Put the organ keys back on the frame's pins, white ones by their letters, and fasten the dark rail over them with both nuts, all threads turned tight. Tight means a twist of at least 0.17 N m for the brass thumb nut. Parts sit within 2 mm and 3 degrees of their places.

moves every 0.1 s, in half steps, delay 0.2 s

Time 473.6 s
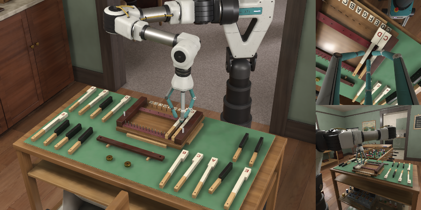C534 R517755606496600503589505454027t500480699i516510699m483510699e455673667

hold
R505478496t500495500i504502500m496503500
R512460484e509478487
R528454454500502500500
R544462424
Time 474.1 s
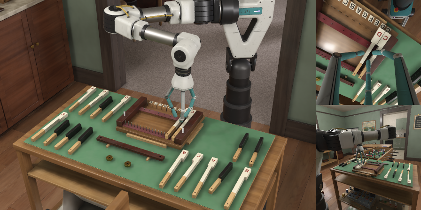C534 R517753605496600503589505454033t500477699i520511699m480511699e455673667

R559478398m499500500
R568488381
R572494373e576474387
R573496371e582478391
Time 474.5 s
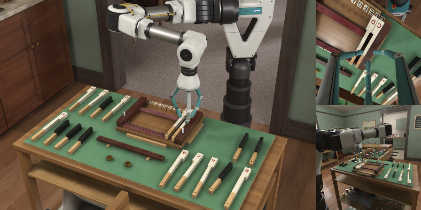C534 R523748594496600503588505453037t500475699i521512699m478513699e460668657

R573498371498500499500e587486396
R573498371e593492400
R574498373e597494408
R573496371496500499500
